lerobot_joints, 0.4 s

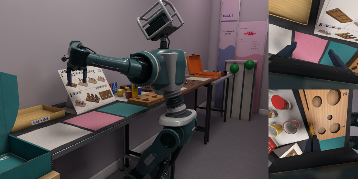R joints 106 59 -102 130 -83 86 164, 343 -211 960, 0 0 -100, -100 8 0, 3. L joints 110 55 -97 101 -76 98 -133, 451 268 1044, 0 0 -100, 0 -100 0, 110. Torso joints 366. Base. Camera -527 1252 1263, 51 -84 -19, -86 -52 0
{"right_j1.pos": 105.6, "right_j2.pos": 59.0, "right_j3.pos": -101.5, "right_j4.pos": 129.7, "right_j5.pos": -82.7, "right_j6.pos": 86.5, "right_j7.pos": 164.2, "right_grip.pos": 3, "left_j1.pos": 110.4, "left_j2.pos": 54.7, "left_j3.pos": -96.5, "left_j4.pos": 101.1, "left_j5.pos": -76.5, "left_j6.pos": 97.7, "left_j7.pos": -133.4, "left_grip.pos": 100, "t1.pos": 365.6, "forward.pos": 0.0, "left.pos": 0.0, "turn_left.pos": 0.0}

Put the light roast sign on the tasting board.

{"right_j1.pos": 103.7, "right_j2.pos": 59.2, "right_j3.pos": -102.5, "right_j4.pos": 129.5, "right_j5.pos": -84.7, "right_j6.pos": 84.9, "right_j7.pos": 163.9, "right_grip.pos": 3, "left_j1.pos": 110.4, "left_j2.pos": 54.3, "left_j3.pos": -96.6, "left_j4.pos": 100.6, "left_j5.pos": -76.4, "left_j6.pos": 97.8, "left_j7.pos": -133.5, "left_grip.pos": 100, "t1.pos": 364.8, "forward.pos": -0.2, "left.pos": -0.2, "turn_left.pos": 0.0}
